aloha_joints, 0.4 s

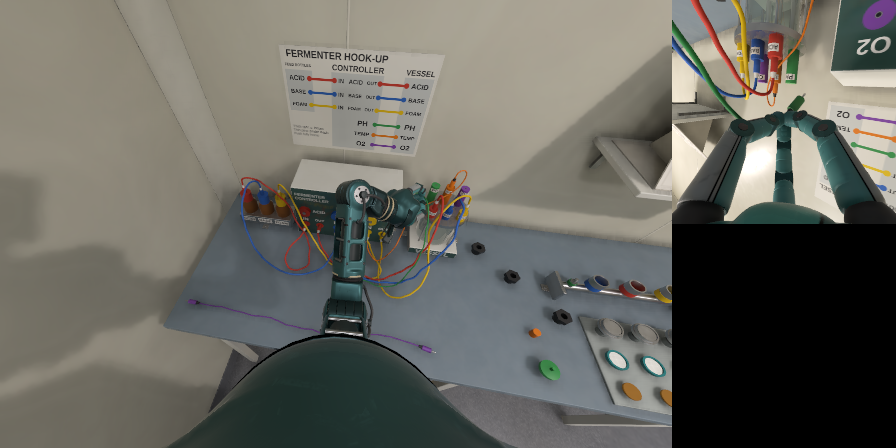R joints 6 28 102 -61 -105 -33, 590 -235 308, 65 -67 -36, 75 53 39, 0, tips 0 -6 153, 6 3 153, -7 4 153. Torso joints 777. Base. Camera 105 -1 815, 61 -1 -79, -1 -100 0
[0.104, 0.489, 1.776, -1.066, -1.828, -0.582, 0.00, 0.000, -0.006, 0.153, 0.006, 0.003, 0.153, -0.007, 0.004, 0.153, 0.777, 0.000, 0.000, 0.000]

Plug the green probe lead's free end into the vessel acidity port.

[0.144, 0.586, 1.672, -1.098, -1.712, -0.889, 0.00, 0.000, 0.006, 0.147, -0.009, -0.006, 0.144, 0.008, -0.004, 0.144, 0.777, 0.000, 0.000, 0.000]
